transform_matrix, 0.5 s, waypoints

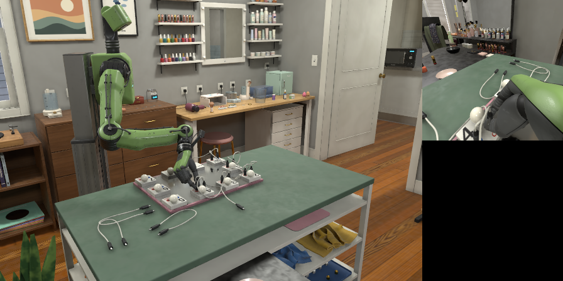R 384 -574 893, 43 -39 -81, -65 -76 2, 0, tips 16 38 124, 17 59 125, 6 44 64, -10 42 56. Base. Camera 305 -1720 1415, 12 95 -29, 99 -13 -2
matrix: 0.629 -0.646 0.433 0.384 -0.516 -0.763 -0.390 -0.574 0.582 0.022 -0.813 0.893; gripper: 0.000; thumb: 0.016 0.038 0.124; index: 0.017 0.059 0.125; middle: 0.006 0.044 0.064; ring: -0.010 0.042 0.056
base: 0.000 0.000 0.000

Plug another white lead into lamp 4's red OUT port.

matrix: 0.645 -0.623 0.443 0.384 -0.498 -0.782 -0.375 -0.574 0.580 0.021 -0.814 0.888; thumb: 0.018 0.058 0.115; index: 0.020 0.038 0.116; middle: 0.006 0.045 0.063; ring: -0.010 0.043 0.056
base: 0.000 0.000 0.001
